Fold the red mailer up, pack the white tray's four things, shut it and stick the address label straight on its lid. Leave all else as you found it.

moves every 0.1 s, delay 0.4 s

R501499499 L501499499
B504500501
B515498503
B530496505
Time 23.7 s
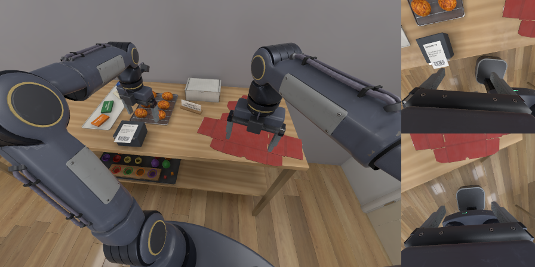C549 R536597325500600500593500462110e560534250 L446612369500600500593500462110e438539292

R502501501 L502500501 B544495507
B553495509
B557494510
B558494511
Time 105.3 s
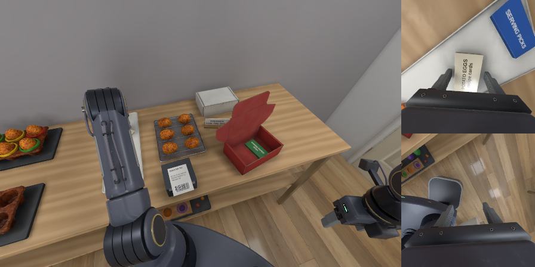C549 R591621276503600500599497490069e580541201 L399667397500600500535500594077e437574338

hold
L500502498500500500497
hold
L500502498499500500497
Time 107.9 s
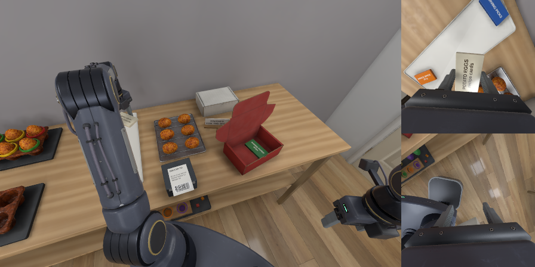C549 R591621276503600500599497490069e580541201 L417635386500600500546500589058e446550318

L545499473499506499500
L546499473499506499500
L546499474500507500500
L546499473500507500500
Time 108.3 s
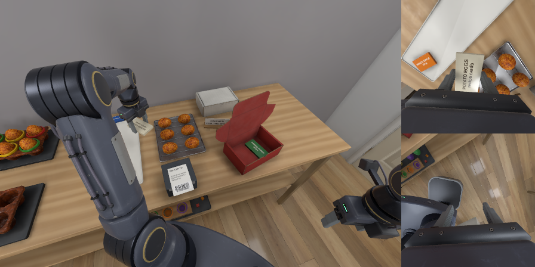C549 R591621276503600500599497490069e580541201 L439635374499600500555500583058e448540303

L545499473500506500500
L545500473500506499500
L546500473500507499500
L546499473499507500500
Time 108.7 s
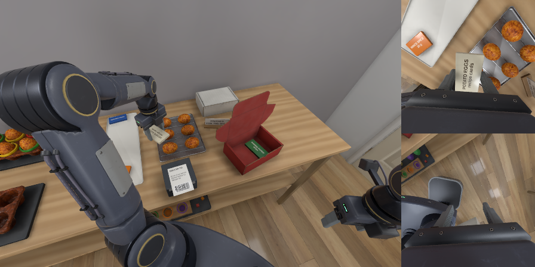C549 R591621276503600500599497490069e580541201 L459635363499600500563501578058e448537295

L545499474499506500500
L546499473500506500500
L545499474500507499500e516498499
L546499476500507499500
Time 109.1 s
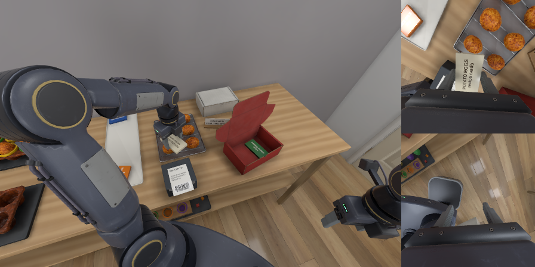C549 R591621276503600500599497490069e580541202 L476635353500600500569500572058e448536292

L549500482500507500500
L549500491500506500500
L549499504500506499500
L547499515500507499500
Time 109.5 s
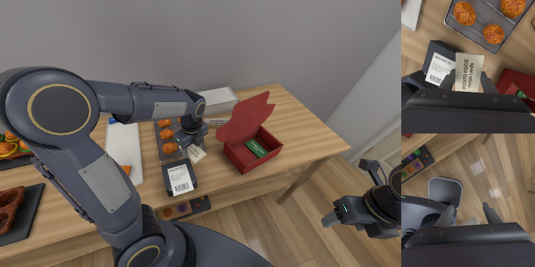C549 R591621276503600500599497490069e580541202 L495635343499600500576501565058e452535292

L546500523500507499500
L545500526500506499500
L543499527500504500500
L542501528
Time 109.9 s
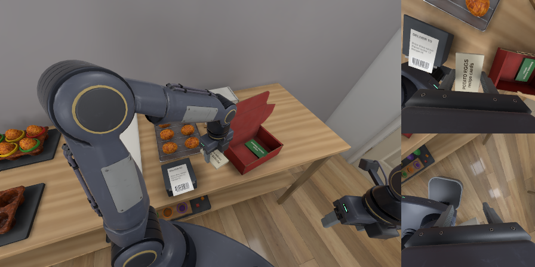C549 R591621276503600500599497490069e580541202 L516635339499600500582501558058e465536295

L539510526
L536520523
L524534516
L513545509
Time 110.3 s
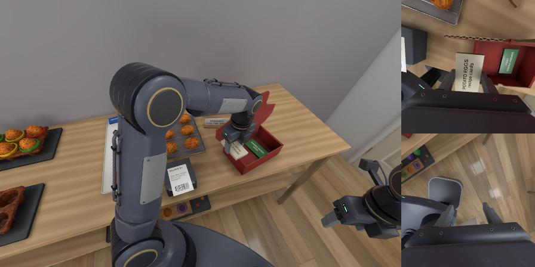C549 R591621276503600500599497490069e580541201 L538635351499600500586501550058e487544306

L503550503
L499549500
L498540499
L499528500500500499513
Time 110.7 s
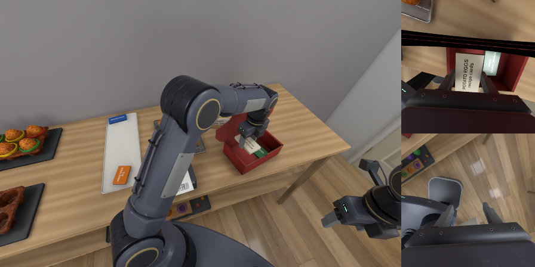C549 R591621276503600500599497490069e579541201 L551644359499600500587501550058e497553312

L499514499
L499504499
hold
hold
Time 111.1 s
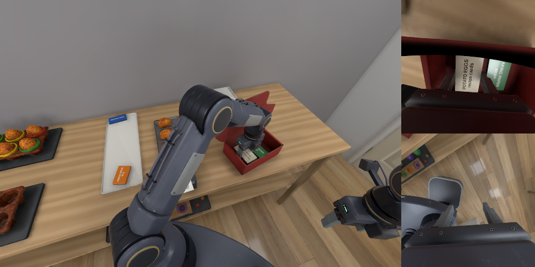C549 R591621276503600500599497490069e579541201 L552664360499600500586501550058e504561317

hold
hold
hold
L499478499
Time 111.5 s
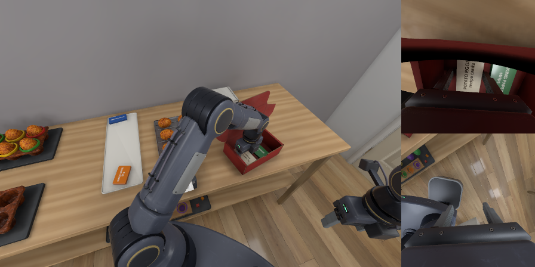C549 R591621276503600500599497490069e580541201 L552667360500600500586500550070e504562319

L499456499
L498443499
L495446497
L487451492
L476458485
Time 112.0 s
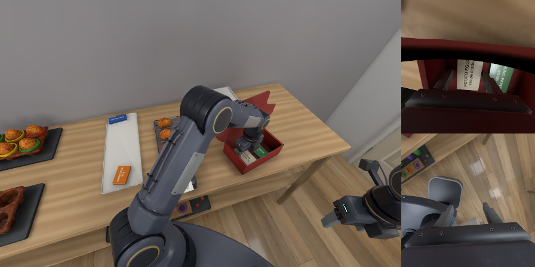C549 R591621276503600500599497490069e579541201 L552658360500600500586500550071e502558316

L465474478500502500500
L458488473500505500510
L454496471500506501500
L454499470500506501500
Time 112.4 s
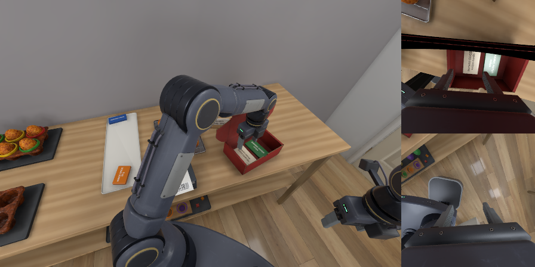C549 R591621276503600500599497490069e579541201 L548640358500600500587500550071e496551311

L452500471500506500500
L451499474499506500500
L449499482499505500500
L448500493500505501500
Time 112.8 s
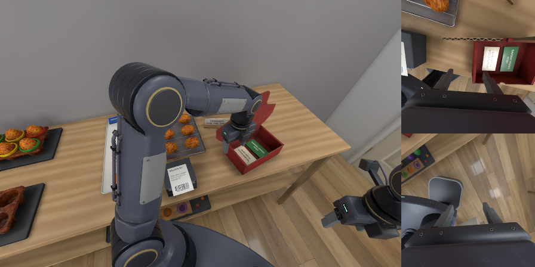C549 R591621276503600500599497490069e580541201 L531635347500600500590500544072e480541303

L448500505500506501500
L449499515500506500500
L449499518500505500500
L449500517500505501500
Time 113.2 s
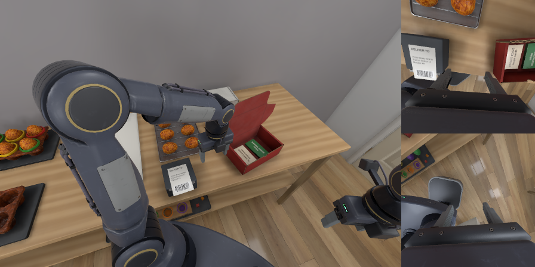C549 R591621276503600500599497490069e580541202 L510635338500600500593500537081e462536295

L447500514500506501500
L447499511500506501500
L446499506500505500500
L447499503500505500500
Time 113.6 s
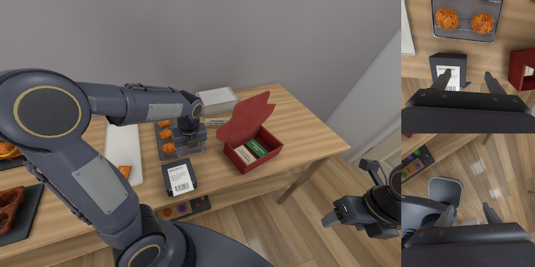C549 R591621276503600500599497490069e580541202 L489635343500600500596500529081e449536290

L445500499500506501500
L447500495500506501500
L447499491500506500500
L447499488500506500500
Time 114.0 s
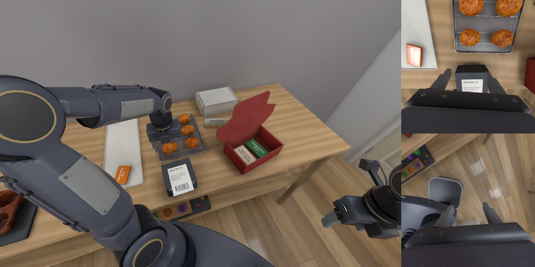C549 R591621276503600500599497490069e580541202 L463635348500600500598500520081e439537285

L448499484500505501500
L451501481500505501500
L454507479500506500500
L458516479500506500500
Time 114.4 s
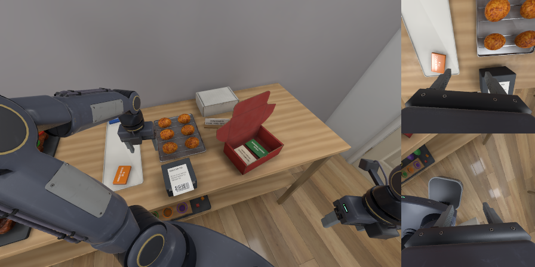C549 R591621276503600500599497490069e580541202 L443635345500600500599500512081e435537279

L473531486
L488542494500502501500
L497530498
hold
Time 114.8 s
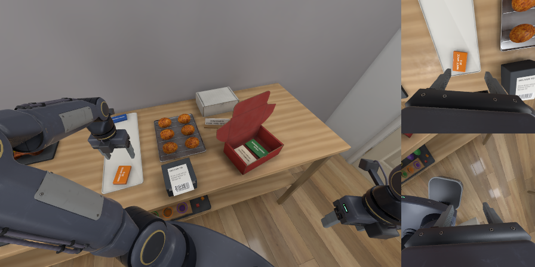C549 R591621276503600500599497490069e580541202 L422637337500600500600500504081e432538272

hold
hold
L500520500
L499539499501500500500
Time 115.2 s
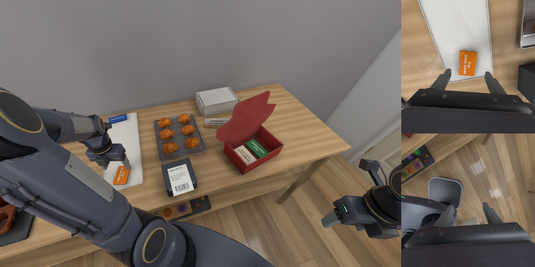C549 R591621276503600500599497490069e580541201 L417650334500600500600500501081e436537281

L498543498
L498531498
L499518498
hold
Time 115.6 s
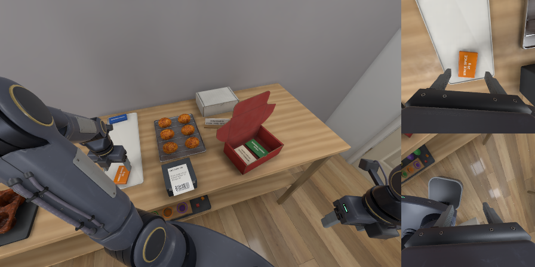C549 R591621276503600500599497490069e580541202 L417658335500600500600500501081e440538292

hold
L500499500500500500497
hold
hold
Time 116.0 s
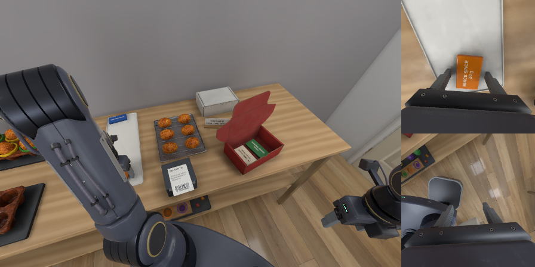C549 R591621276503600500599497490069e580541201 L416667334500600500600500501081e441541301

hold
L500499499500500500497
hold
L500500499500500500497
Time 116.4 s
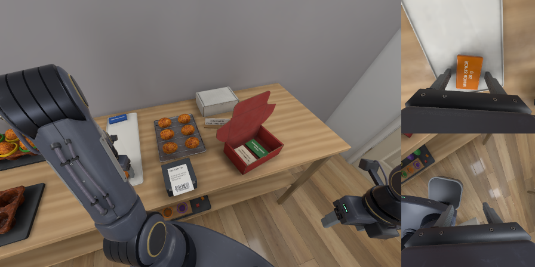C549 R591621276503600500599497490069e580541201 L416667334500600500600500501080e441541301

hold
L500500499500500500497
hold
L500499499500500500497
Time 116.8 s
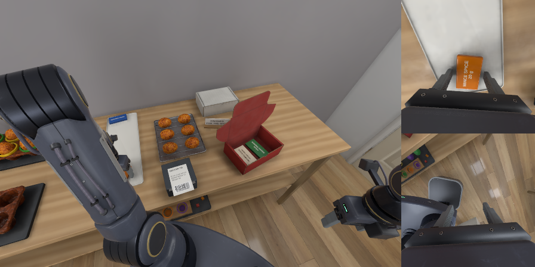C549 R591621276503600500599497490069e580541202 L416667334500600500600500501072e441541301

hold
L500499500500500500497
hold
L500500499500500500497
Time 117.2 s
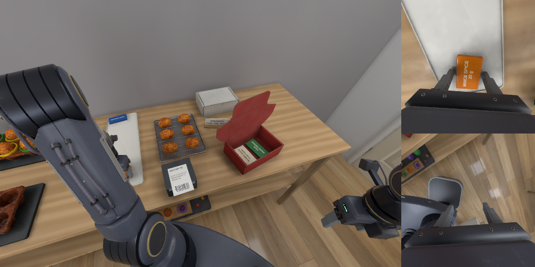C549 R591621276503600500599497490069e580541202 L416667334500600500600500501066e441541302

hold
L500500499500500500497
hold
L500499500500500500497
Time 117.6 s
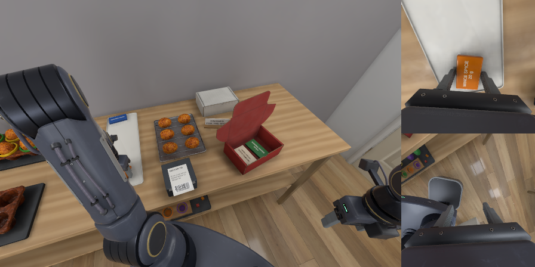C549 R591621276503600500599497490069e580541202 L416667334500600500600500501060e441541302

hold
L500499499501500500497
hold
hold
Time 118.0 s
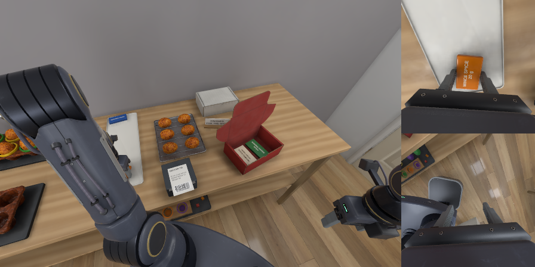C549 R591621276503600500599497490069e580541202 L416667334500600500600500501055e441541302

hold
L501477500
L501455500
L501445500
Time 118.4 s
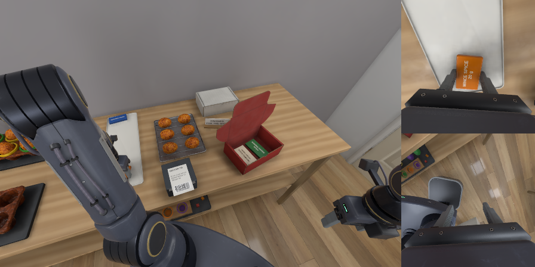C549 R591621276503600500599497490069e580541202 L416667334500600501600500501055e441541301

L502448500499499500500
L510450505499497500500
L521457510500495500500
L534472516500494500500
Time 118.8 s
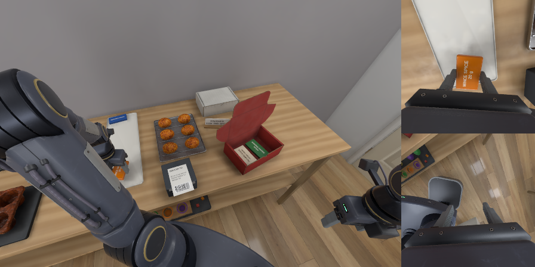C549 R591621276503600500599497490069e580541202 L417652335500600501600500501055e437537284

L543488520500495500500
L549497521500495500500
L551499517500494500500
L553499513500494499500
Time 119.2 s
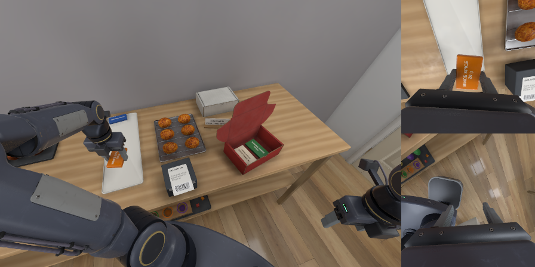C549 R591621277503600500599497490069e580541202 L423636338500600501600500506055e431538270

L553499509500495499500
L553500506500495499500
L553500503500494500500
L553499498500494500500
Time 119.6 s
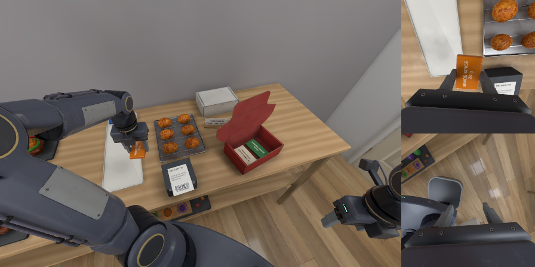C549 R591621276503600500599497490069e580541202 L446634346499600500599501515055e435537279

L553499494500495499500
L552500491500495499500
L552499488501494500500
L551499485501494500500
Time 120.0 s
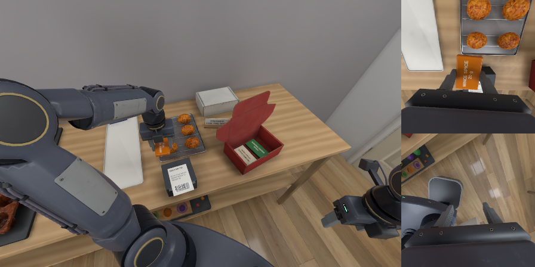C549 R591621276503600500599497490069e580541201 L469634348499600500597501523055e441536286

L550499482500495499500e524498506
L549500482500495499500
L549499485500494499500
L550499496500494499500
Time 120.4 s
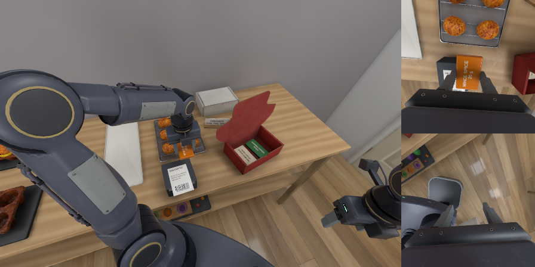C549 R591621276503600500599497490069e580541202 L491634343499600501595501531055e448536291

L549499507500495500500
L547500517500495500500
L547500524500495499500
L545500528500494499500
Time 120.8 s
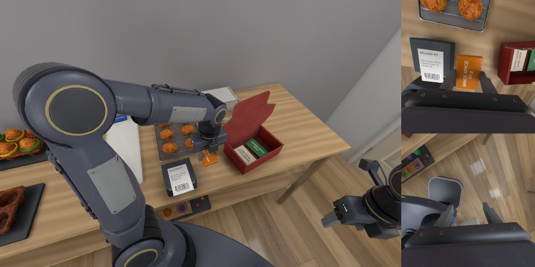C549 R591621276503600500599497490069e580541202 L513634338500600501592500539055e461536294

L544499529500494499500
L542499528500496499500
L543500528
L543505527501499500500
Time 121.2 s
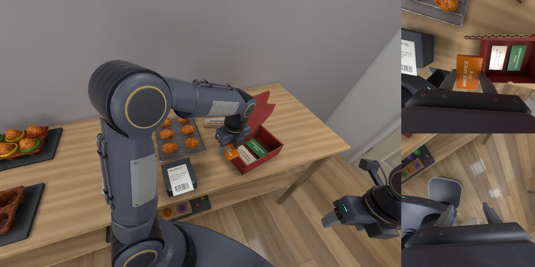C549 R591621276503600500599497490069e580541201 L530634346499600500589501545055e475539300

L540512525
L529526519
L518540513
L508548506
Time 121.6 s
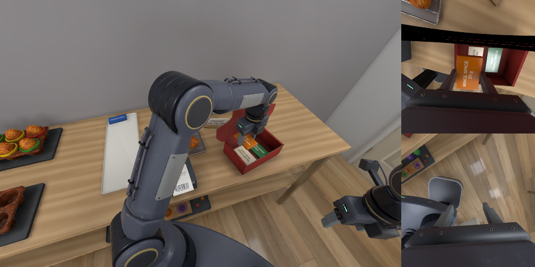C549 R591621276503600500599497490069e579541201 L552635359499600500587501550055e496551311

L502549501
L499540499
L498530499500500499513
L499514500
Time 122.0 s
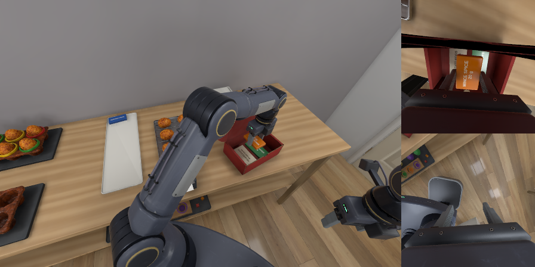C549 R591621276503600500599497490069e579541201 L561648365499600500586501550055e505561316

hold
L499499499
hold
hold
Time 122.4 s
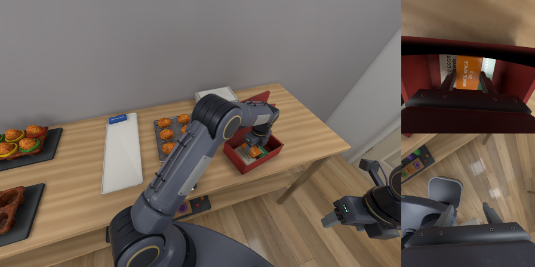C549 R591621276503600500599497490069e579541201 L561664365500600500586500550055e509567319

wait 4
L498499500
hold
hold
hold
L499478499
L498455499
L497444498
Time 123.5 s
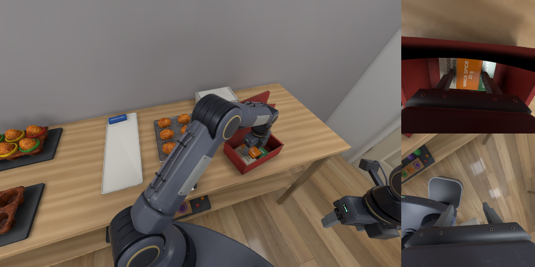C549 R591621276503600500599497490069e579541201 L561664365500600500587500550068e509568320

L493447496
L483457490
L471465482
L461480476
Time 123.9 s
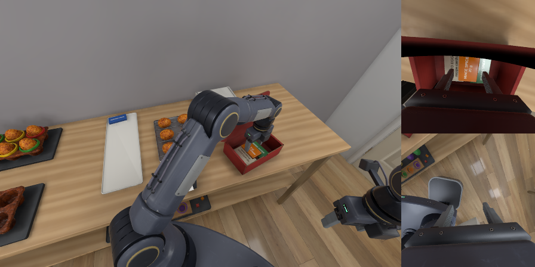C549 R591621276503600500599497490069e579541201 L560649365500600500587500550068e506561316

L457491473501500501500
L453498471
L454499470502501502500
L453499471503502502500
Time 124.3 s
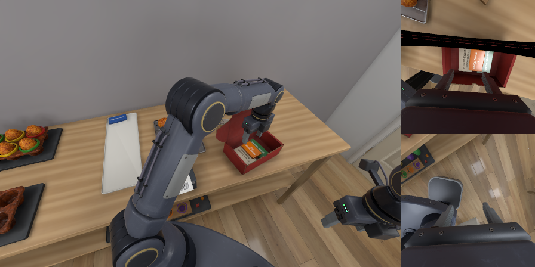C549 R591621276503600500599497490069e579541201 L552635360500600501587500550068e498553312

L454499471503502502540
L452500474502501502540
L451500479502501502540
L449500491503501501537
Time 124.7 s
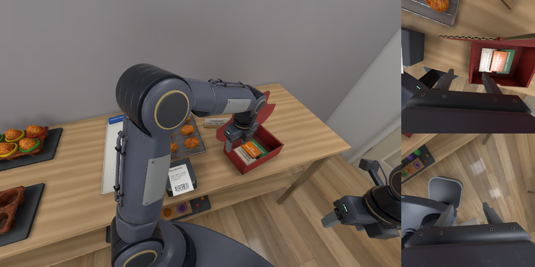C549 R591621276503600500599497490069e580541201 L533634348499600503587500549068e483541302

L449500503503501501500
L449501514502501502500
L453501522502501502500
L454501526503501502500
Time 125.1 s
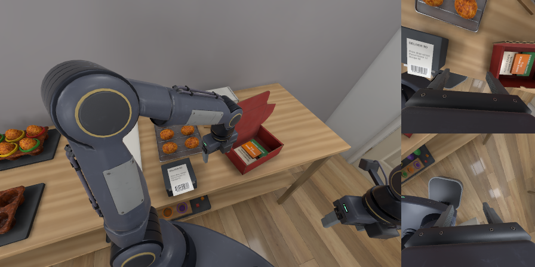C549 R591621276503600500599497490069e580541202 L513634339497600507588499547095e465535293

L453501527503501502500
L454501526503501502500
L454500527503501502500
L455500527503501502500
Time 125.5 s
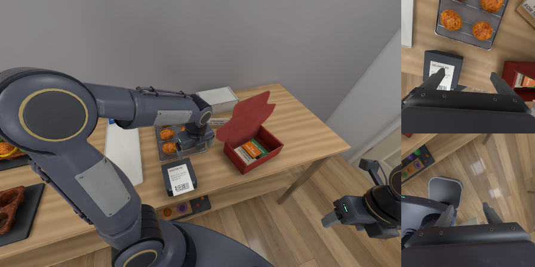C549 R591621276503600500599497490069e580541202 L490635347495599512589499546110e450535289

L454501527503501502500
L454501526503501502500
L455501526503501501500
L455500526504501501500
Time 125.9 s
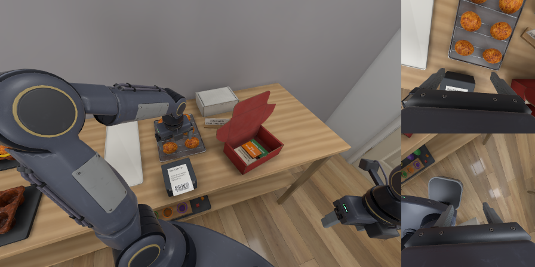C549 R591621276503600500599497490069e580541202 L470635359493598516590500544110e446536290

L454501527504501502500
L454501527503501502500
L455501526503501502500
L455500526503501502500
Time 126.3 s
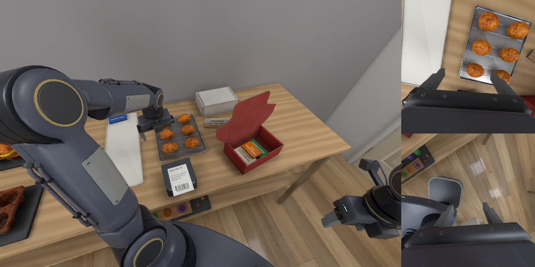C549 R591621276503600500599497490069e580541201 L451636370491598520590499543110e446537293

L454500526503501501500
L454501527503501501500
L455501526504501502500
L454500527504501502500
